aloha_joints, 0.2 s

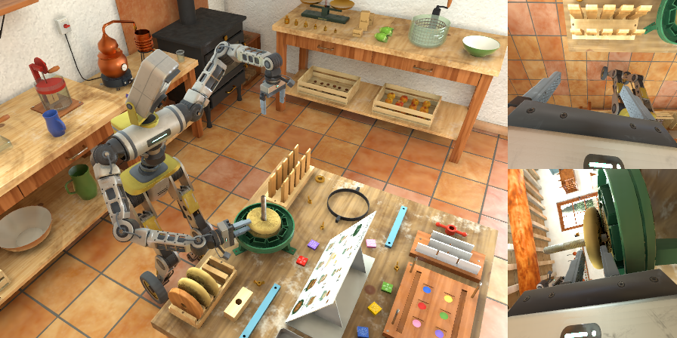R joints 44 20 -54 68 -39 36 -6, 568 40 133, 33 94 0, 0 0 -100, 30. L joints 4 128 6 91 129 -98 4, 341 451 393, 0 0 -100, 0 -100 0, 110. Torso joints 409. Base. Camera 1323 -679 1358, -52 53 -67, 73 68 -3
[0.069, 2.236, 0.100, 1.581, 2.244, -1.711, 0.070, 1.00, 0.769, 0.352, -0.946, 1.182, -0.687, 0.624, -0.111, 0.27, 0.409, 0.000, 0.000, 0.000]

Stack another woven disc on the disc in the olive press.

[0.069, 2.235, 0.100, 1.581, 2.244, -1.711, 0.070, 1.00, 0.754, 0.426, -0.937, 1.258, -0.677, 0.627, -0.086, 0.27, 0.409, 0.000, 0.000, 0.000]
